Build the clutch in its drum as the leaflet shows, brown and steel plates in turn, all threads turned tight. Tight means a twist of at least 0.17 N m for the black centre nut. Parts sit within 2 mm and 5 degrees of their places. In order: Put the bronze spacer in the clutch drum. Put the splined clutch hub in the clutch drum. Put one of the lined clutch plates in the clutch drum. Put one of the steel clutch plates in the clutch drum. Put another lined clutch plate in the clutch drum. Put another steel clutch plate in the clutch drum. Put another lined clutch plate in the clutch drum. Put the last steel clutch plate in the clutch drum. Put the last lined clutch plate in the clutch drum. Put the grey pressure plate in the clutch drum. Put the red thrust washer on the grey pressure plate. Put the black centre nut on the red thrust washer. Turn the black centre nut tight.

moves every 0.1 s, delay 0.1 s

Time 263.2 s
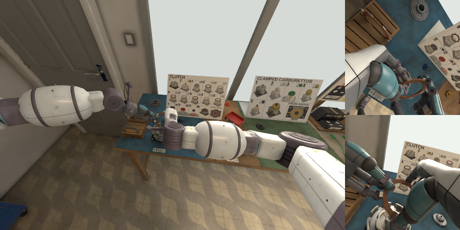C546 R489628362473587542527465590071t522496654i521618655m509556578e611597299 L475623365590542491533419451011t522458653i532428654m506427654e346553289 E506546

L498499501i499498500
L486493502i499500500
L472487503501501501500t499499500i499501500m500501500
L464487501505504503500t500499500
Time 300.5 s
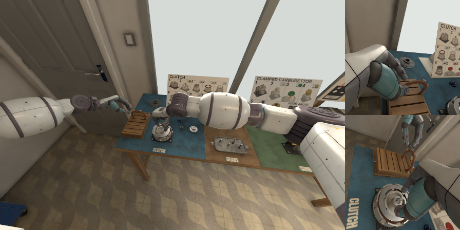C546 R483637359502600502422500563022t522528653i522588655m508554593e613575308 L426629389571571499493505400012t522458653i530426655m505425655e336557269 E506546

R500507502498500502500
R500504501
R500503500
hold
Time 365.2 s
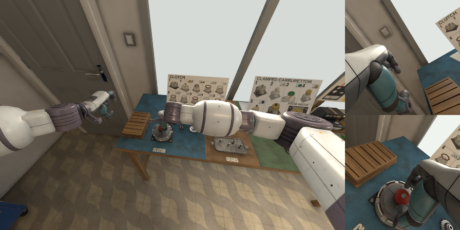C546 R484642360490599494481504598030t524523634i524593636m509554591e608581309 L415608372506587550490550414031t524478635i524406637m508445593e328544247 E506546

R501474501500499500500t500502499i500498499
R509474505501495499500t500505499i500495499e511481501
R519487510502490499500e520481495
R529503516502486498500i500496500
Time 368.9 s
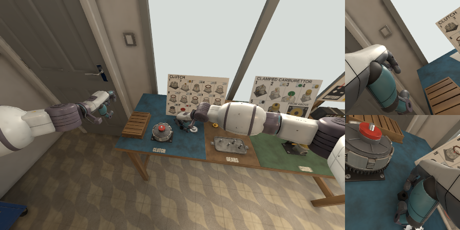C546 R517663376500600500430500572019t524531633i526586635m509555593e627576297 L415608372506587550490550414031t524478635i524406637m508445593e328544246 E506546

Rt500503500i500497500
Rt500505500i501495500
hold
Ri501495500
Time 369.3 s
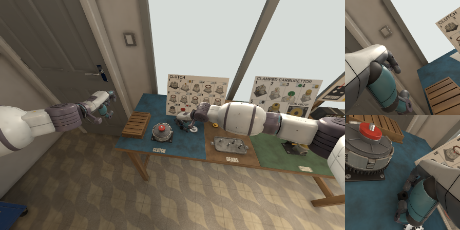C546 R517663376500600500430500572014t524534633i526583635m509555593e627576297 L415608372506587550490550414031t524478635i524406637m508445593e328544246 E506546

Ri500495500
Rt500501500i500495500
Rt500502500i500495500
Rt500499500i500499500
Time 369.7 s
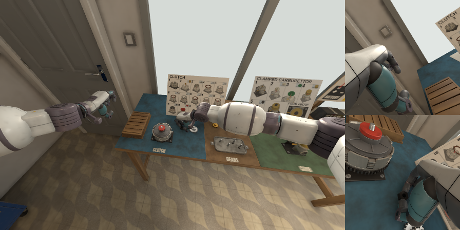C546 R517663376500600500430500572010t524536633i526578635m509555593e627576297 L415608372506587550490550414031t524478635i524406637m508445593e328544246 E506546

Rt500502499i500498499m500500497
Rt500505498i501496498m500499496
Ri501495498
Rt500507498i501493498m500500496
Rm500500496
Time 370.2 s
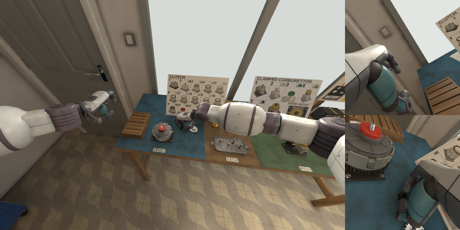C546 R517663376500600500430500572008t524537633i527577635m509554589e627576297 L415608372506587550490550414031t524478635i524406637m508445593e328544246 E506546

Rt501507498m500500496
Rm500500496
R500495500m500500496
R500485500
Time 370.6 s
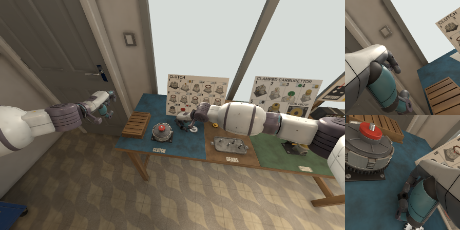C546 R517663376500600500430500572008t524537633i526576635m509554584e627576297 L415608372506587550490550414031t524478635i524406637m508445593e328544246 E506546

R496472498500498500500m500500497
R489462494500495500500
R479459489500492500500i501493497m500501498e497477510
R469462486500489500500e491477515
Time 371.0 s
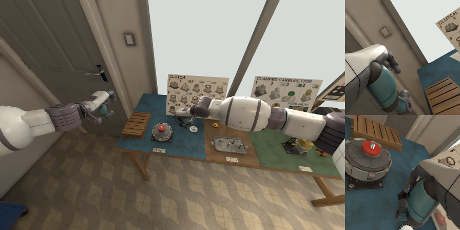C546 R514651374500600500427499569008t524537633i526576635m509554580e629571298 L415608372506587550490550414031t524478635i524406637m508445593e328544246 E506546

R463465483499487500500
R460467481499485500500
R461466482499485500500
R461466481499485500500
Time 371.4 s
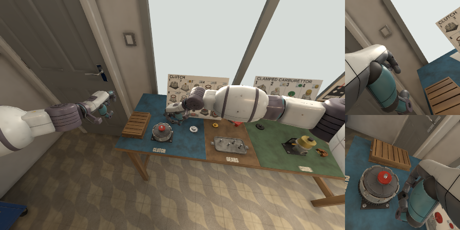C546 R499636367500600501415499553008t524537633i526576635m509555580e624563304 L415608372506587550490550414031t524478635i524406637m508445593e328544246 E506546

R465475483499487500500e480487517
R471495486500489500500e481496513
R480513490500492500500
R490519496
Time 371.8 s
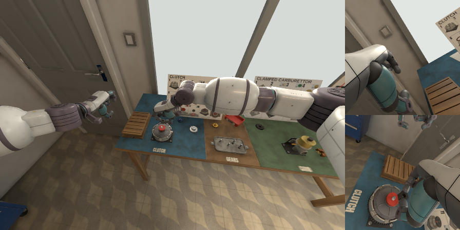C546 R485630361500600500407500538008t524537633i526576635m509555580e616559311 L415608372506587550490550414031t524478635i524406637m508445593e328544247 E506546

R498516499
R501508500
hold
hold
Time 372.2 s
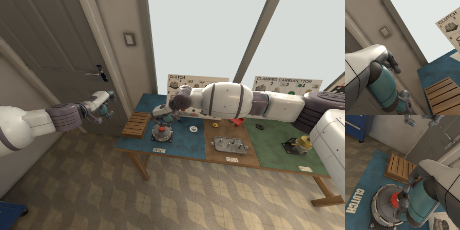C546 R484635360500600500407500536008t524537633i526576635m509555579e614563311 L415608372506587550490550414031t524478635i524406637m508445593e328544246 E506546

hold
R500502500
R500504501499500501500
R499505501
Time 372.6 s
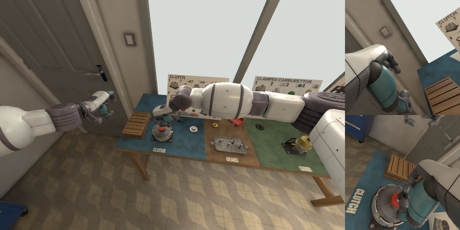C546 R484635360500600500407500536008t524537633i526576635m509555579e614563311 L415608372506587550490550414031t524478635i524406637m508445593e328544247 E506546

R499505501499500501500
R499505501500500501500
R499505501500500501500
R499505501500500501500
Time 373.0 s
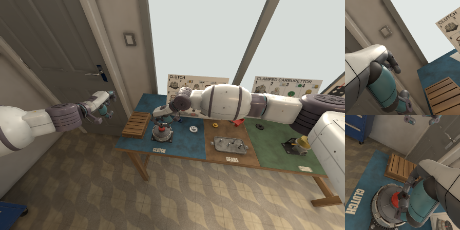C546 R483637360498600499407499536008t524537633i526576635m509555579e614565311 L415608372506587550490550414031t524478635i524406637m508445593e328544247 E506546

R499506500
R500506500
R500506500
R500504500
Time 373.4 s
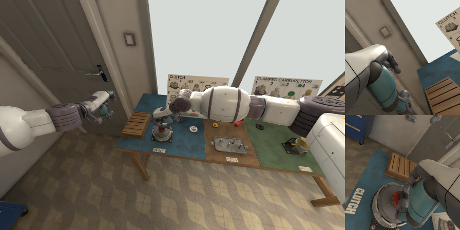C546 R483640360498600499407498536008t524537633i526576635m509555579e613566311 L415608372506587550490550414031t524478635i524406637m508445593e328544247 E506546

R500500500
hold
hold
hold
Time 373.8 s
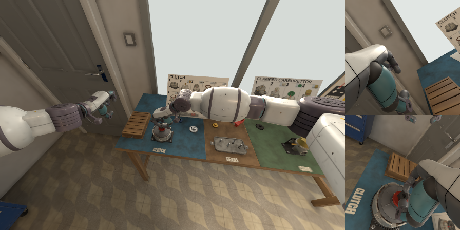C546 R483640360498600499407498536008t524537633i526576635m509555579e613567311 L415608372506587550490550414031t524478635i524406637m508445593e328544247 E506546

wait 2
R500500499499514500500e502512495
R501501499499527499500
R501501499499534499500
R501501499500537499500
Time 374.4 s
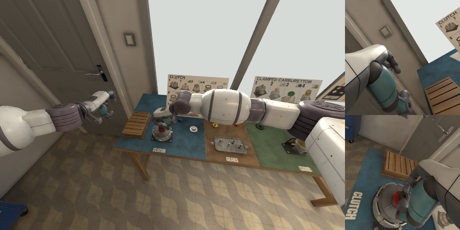C546 R483640360498600498415499552008t524537633i526576635m509555579e614570309 L415608372506587550490550414031t524478635i524406637m508445593e328544247 E506546

R500501499500541500500
R500500499500545499500e480527503
R500500498499550499500
R499501498499555498500e455527513
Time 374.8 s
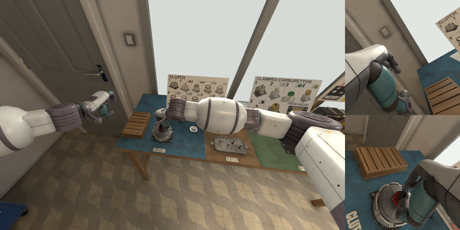C546 R484640360497600498456500590008t524537633i526576635m509555579e610581308 L415608372506587550490550414031t524478635i524406637m508445593e328544247 E506546

R498501498499558498500
R498501498499555497500t501505499i501495498m500501499e441526513
R498500499499535497500t501502499i500498499m500500499
R498500500500514497500t501500500i500501500m500499500
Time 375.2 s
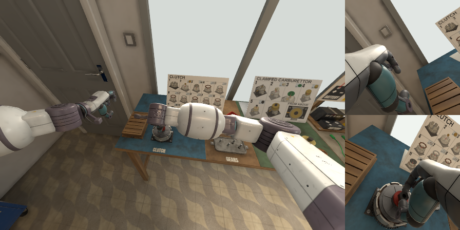C546 R484640359495600499533503594009t523536633i526576635m509555579e591593312 L415608372506587550490550414031t524478635i524406637m508445593e328544247 E506546

Rt501499500m500499501
Ri500501500
Rt500498500i500501500
Rt500496500i500503500
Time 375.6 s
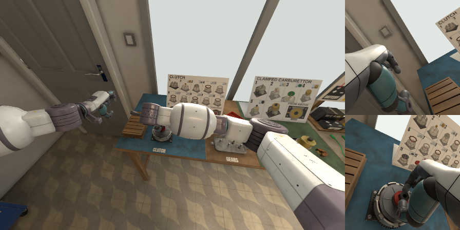C546 R484639359497600499544502590010t524535633i526578635m509555580e586594313 L415608372506587550490550414031t524478635i524406637m508445593e328544247 E506546

Rt500493501i499508500m500500504
Rt500496500i499507500m500500507
Rt500499500i499504500m500500507
R500500500500497500500t500502500m500500507
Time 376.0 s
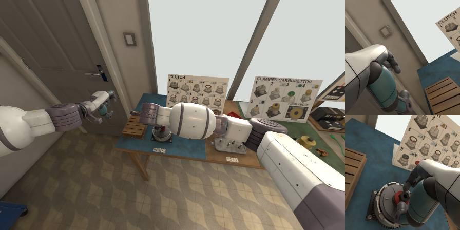C546 R484640359497600499544502590020t524529634i526584635m509554583e586594313 L415608372506587550490550414031t524478635i524406637m508445593e328544247 E506546

R500500501500479500500t500502500m500500506
R500500502501459501500e542478494
R502499502501449501500m500500503
R502499501501447502500e550472487
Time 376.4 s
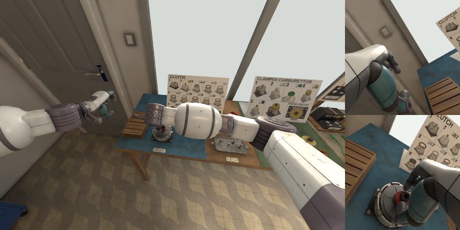C546 R484640360498600499517501599018t524531634i525585635m509554591e594589312 L416608372506587550490550414031t524478635i524406637m508445593e329544246 E506546

R501499501501448502500
R499498502501450503500e535472491
R499501501500454503500
R500499502500459503500
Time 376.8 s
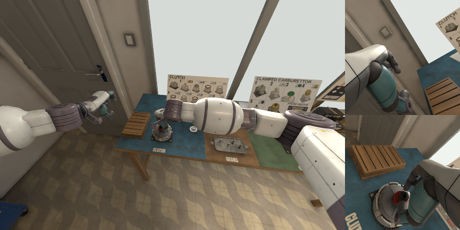C546 R483640360500600499447500585018t524531634i525585635m509554593e610578309 L415608372506587550490550414031t524478635i524406637m508445593e328544247 E506546

R499499501500462503500e507468505
R500499501500465502500
R500498502500468502500
R499500501499469501500
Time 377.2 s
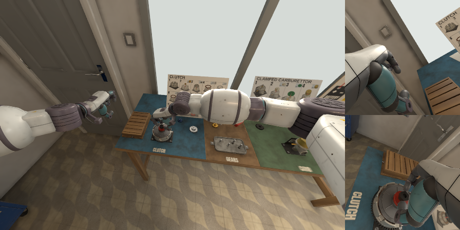C546 R483640360499600500410499544018t524531634i525585635m509554593e613566311 L415608372506587550490550414031t524478635i524406637m508445593e328544247 E506546

R498499501499475502500e491500506
hold
hold
R501499500500500500500
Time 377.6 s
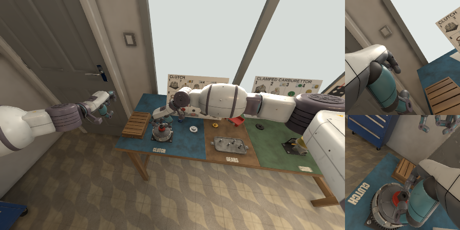C546 R483640360497600499401497512018t524531634i525585635m509554593e611565312 L415608372506587549490550414031t524478635i524406637m508445593e328544246 E506546

hold
R499501505500500499500
R496502515500500497500
R493501508
